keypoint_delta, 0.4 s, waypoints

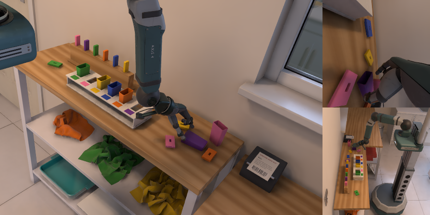R 198 691 846, 59 76 -28, 45 -2 89, 42, tips 15 8 125, 15 86 125, 6 44 74. Camera 737, 9 58 81, 99 -15 0

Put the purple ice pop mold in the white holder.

R514508504474516509476517496t499503500i500495500m500500500
